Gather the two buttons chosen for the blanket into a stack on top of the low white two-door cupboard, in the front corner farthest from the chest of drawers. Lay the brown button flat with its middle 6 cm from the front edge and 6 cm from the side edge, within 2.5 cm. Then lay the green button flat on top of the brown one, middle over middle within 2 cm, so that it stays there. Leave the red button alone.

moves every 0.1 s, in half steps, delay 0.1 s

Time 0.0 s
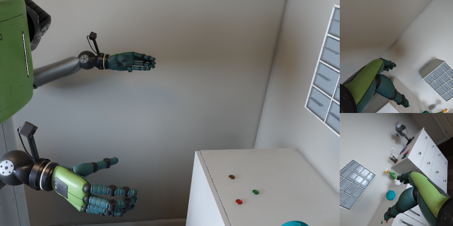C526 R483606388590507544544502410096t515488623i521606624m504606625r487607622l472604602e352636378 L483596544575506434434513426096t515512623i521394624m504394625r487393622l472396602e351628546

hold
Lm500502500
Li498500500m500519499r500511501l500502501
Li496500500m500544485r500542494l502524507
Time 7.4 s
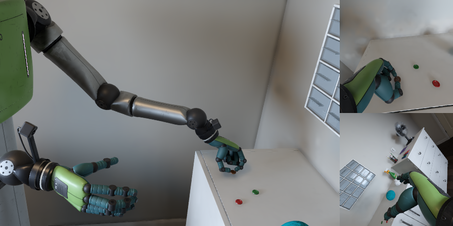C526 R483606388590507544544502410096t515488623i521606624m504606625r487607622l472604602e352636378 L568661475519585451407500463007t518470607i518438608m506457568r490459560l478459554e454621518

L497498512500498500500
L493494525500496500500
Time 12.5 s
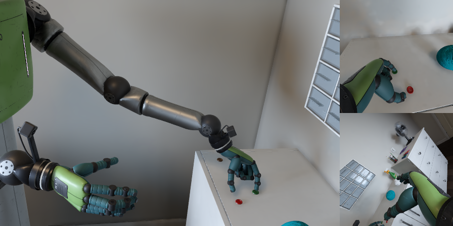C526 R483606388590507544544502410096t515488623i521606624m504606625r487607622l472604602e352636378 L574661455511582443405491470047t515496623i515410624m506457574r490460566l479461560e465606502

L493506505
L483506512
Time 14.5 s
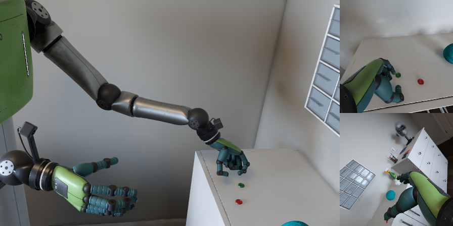C526 R483606388590507544544502410096t515488623i521606624m504606625r487607622l472604602e352636378 L567659466515583446406495467020t516479607i517430607m506456574r490460566l479461559e456619515

L507504510503500497500t500498499i500502499m500501499
L506504508503500497500t500499500i500500501m500500499
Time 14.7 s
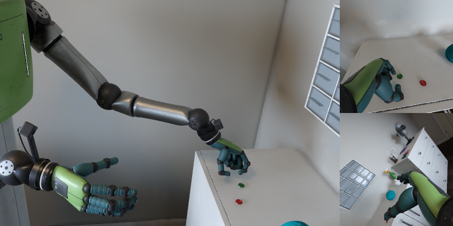C526 R483606388590507544544502410096t515488623i521606624m504606625r487607622l472604602e352636378 L568659467516584448406498467017t517476606i517431607m506457574r490460566l478461559e456619515

L506506508i500502500
L506504508502500499500t500499500i500499500m500500501
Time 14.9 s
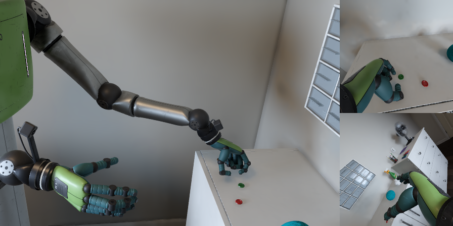C526 R483606388590507544544502410096t515488623i521606624m504606625r487607622l472604602e352636378 L568660468517584448406499467017t517476606i517431608m506457574r490460566l478461559e456619515

L505502507502500499500
L504502505i500499500
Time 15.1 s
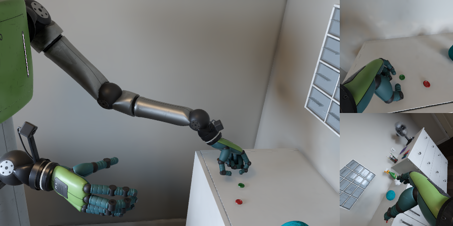C526 R483606388590507544544502410096t515488623i521606624m504606625r487607622l472604602e352636378 L569660469517584449406499467016t517475606i517432607m506457574r490460566l478461559e457618515

L503502503502500499500
hold
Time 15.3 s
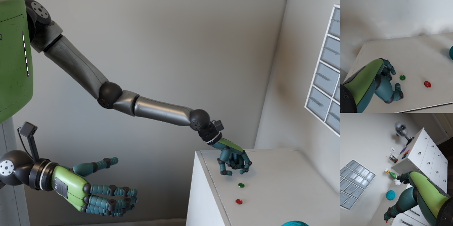C526 R483606388590507544544502410096t515488623i521606624m504606625r487607622l472604602e352636378 L569660469517585449406500467016t517475606i517431607m506457575r490460566l478461559e457618515

hold
hold
L508504492
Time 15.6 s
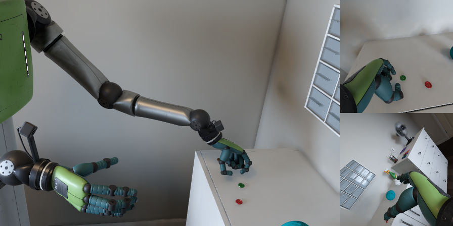C526 R483606388590507544544502410096t515488623i521606624m504606625r487607622l472604602e352636378 L569660469517585450406500467016t517475606i517431607m506457575r490460566l478461559e457618515

L517508484
L519514479
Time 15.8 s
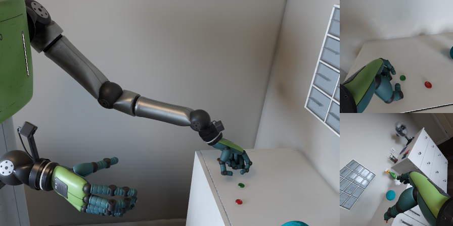C526 R483606388590507544544502410096t515488623i521606624m504606625r487607622l472604602e352636378 L570661469517585450406500467016t517475606i517431607m506457575r490460566l478461559e458617514

L517518479
L512522488
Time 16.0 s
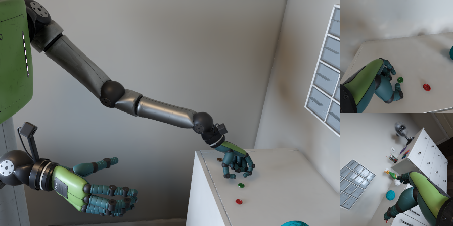C526 R483606388590507544544502410096t515488623i521606624m504606625r487607622l472604602e352636378 L572662466517585449405500467016t517475606i517431607m506457575r490460566l478461559e460614511

L506520493
L502518499
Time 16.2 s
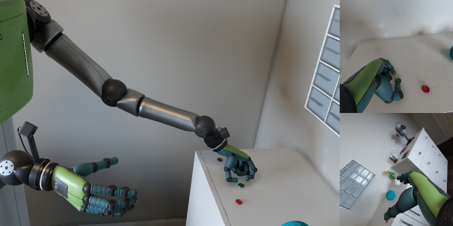C526 R483606388590507544544502410096t515488623i521606624m504606625r487607622l472604602e352636378 L574665465517585449405500467016t517475606i517431607m506457575r490460566l478461559e462612508

L502512499
L500508500
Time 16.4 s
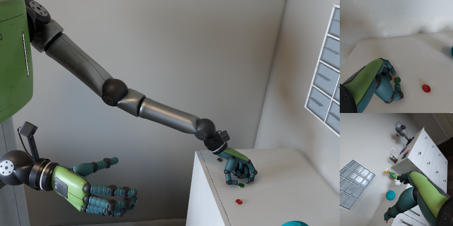C526 R483606388590507544544502410096t515488623i521606624m504606625r487607622l472604602e352636378 L574666465517585449405500467016t517475606i517431607m506457575r490460566l478461559e462611507

hold
hold
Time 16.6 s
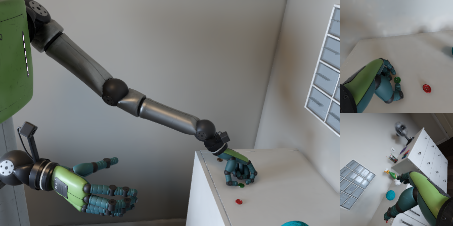C526 R483606388590506544544502410096t515488623i521606624m504606625r487607622l472604602e352636378 L574667465517584449406500467016t517475606i517431607m506457575r490460566l478461559e462611507

L498504501500500500500t501498501i500502501
Lt501496500i501505500
Li500505500
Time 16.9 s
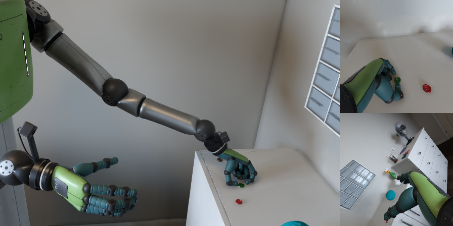C526 R483606388590506544544502410096t515488623i521606624m504606625r487607622l472604602e352636378 L574667465518584449405500467015t517474606i517432608m506457575r490460566l478461559e462611507

Lt500497500i500505500
Lt500498500i500505500
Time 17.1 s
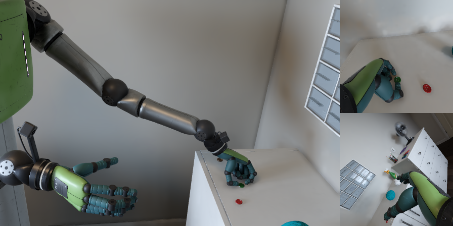C526 R483606388590506544544502410096t515488623i521606624m504606625r487607622l472604602e352636378 L574667465518584449405500467011t518472606i518435607m506457575r490460566l478461559e462611507

Lt500498500
Lt500498500i501505500
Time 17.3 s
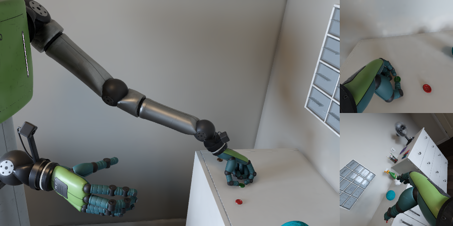C526 R483606388590506544544502410096t515488623i521606624m504606625r487607622l472604602e352636378 L574667465518584449405500467009t518470606i518437608m506457575r490460566l478461559e462611507

Lt499501500i500501500
Lt500498498i501503498m500500497r500500498l501499499
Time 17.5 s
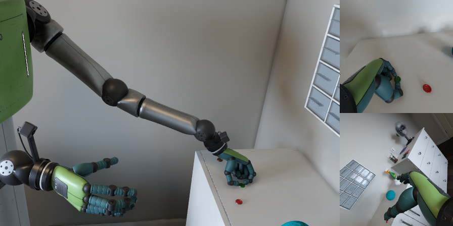C526 R483606388590507544544502410096t515488623i521606624m504606625r487607622l472604602e352636378 L574667465518584449405500467008t518470607i518438608m506457575r490460566l478461559e462611507

Lt500497498r501500497l501500497
L499502498t500496499i500504499m500500497l501500497
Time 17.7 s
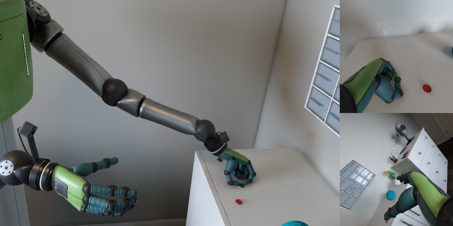C526 R483606388590507544544502410096t515488623i521606624m504606625r487607622l472604602e352636378 L574667465518584449406500467008t518471606i518439608m506457574r490460566l479461559e462611507

L499496498m500500497r500500497l501500497
L500488500m500500497r500500497l500500498
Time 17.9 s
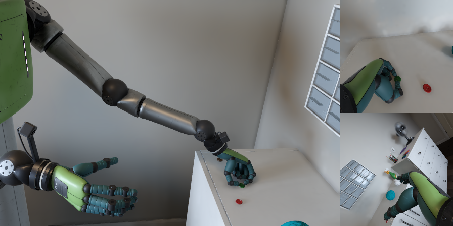C526 R483606388590507544544502410096t515488623i521606624m504606625r487607622l472604602e352636378 L574667465518585450406500467007t518470607i518438608m506457571r490460563l479461556e462611507

L501482502m500500497r500500497l500500498
L500480500t500498498i501503498m500500497r500499498l500499498
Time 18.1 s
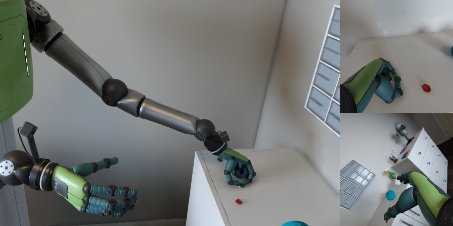C526 R483606388590507544544502410096t515488623i521606624m504606625r487607622l472604602e352636378 L574666465517585449405500467007t518470607i518438608m506457570r490460562l479461555e462612508

L500480500m500499498l500499499
L500482500l500499500
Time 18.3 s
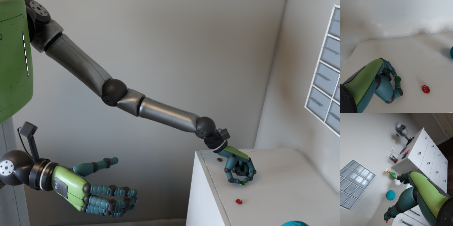C526 R483606388590506544544502410096t515488623i521606624m504606625r487607622l472604602e352636378 L574663465517584449405500467007t518470607i518438608m506457567r490460560l479460554e462612509

L501490502m500500501
hold
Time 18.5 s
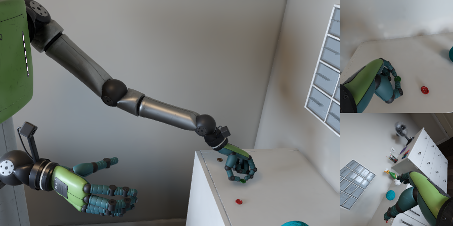C526 R483606388590506544544502410096t515488623i521606624m504606625r487607622l472604602e352636378 L574662465518584449405500467008t518469607i518438608m506456567r490459560l479460554e461612509

hold
hold
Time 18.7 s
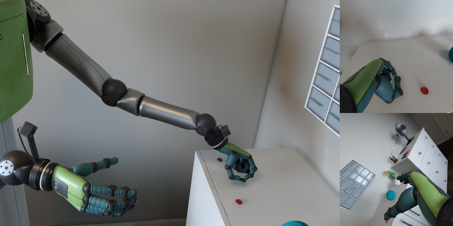C526 R483606388590507544544502410096t515488623i521606624m504606625r487607622l472604602e352636378 L574662465517584449405500467007t518469607i518438608m506456568r490459560l479460554e461612509

L497498512500498500500
L491498528
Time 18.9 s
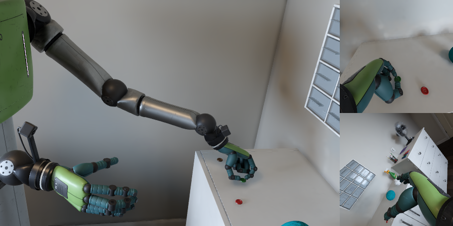C526 R483606388590507544544502410096t515488623i521606624m504606625r487607622l472604602e352636378 L574661465518584449406500467007t518469607i518438608m506456568r490459560l479460554e461612509

L483500545500496500500
L479498555500492500500
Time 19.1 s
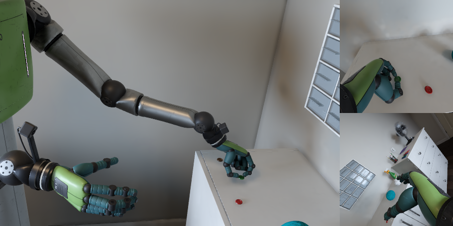C526 R483606388590506544544502410096t515488623i521606624m504606625r487607622l472604602e352636378 L573661469518585450406500466007t518469606i518438608m506456568r490459560l479460554e460614512

L473498569500490500500
L473498578498488501500e463530560
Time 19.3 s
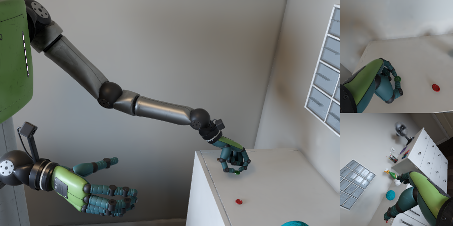C526 R483606388590506544544502410096t515488623i521606624m504606625r487607622l472604602e352636378 L569661478521585451408500462007t518469606i518438608m506456568r490459560l479460554e455620519

L471500578500488500500
L471498574500488500500
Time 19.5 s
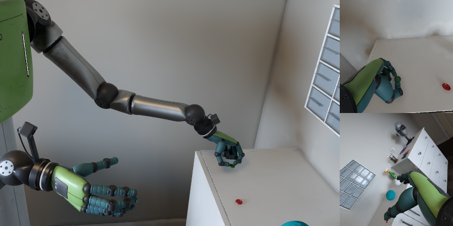C526 R483606388590506544544502410096t515488623i521606624m504606625r487607622l472604602e352636378 L566661487523585452410500457007t518469606i518438608m506456568r490459560l479460554e450623526

L476498565500490500500
L478500560500492500500
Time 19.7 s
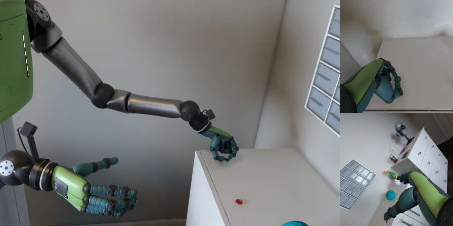C526 R483606388590506544544502410096t515488623i521606624m504606625r487607622l472604602e352636378 L564660492525584453411500454007t518469606i518438608m506456568r490459560l479460554e448624528

L482500549498494501500
L485500541501496502500
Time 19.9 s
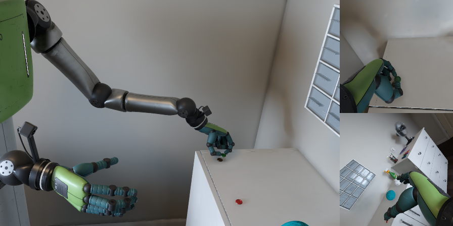C526 R483606388590507544544502410096t515488623i521606624m504606625r487607622l472604602e352636378 L562660499526584453412500452007t518469606i518438608m506456568r490459560l479460554e445626532

L490500531500496500500
L492500521
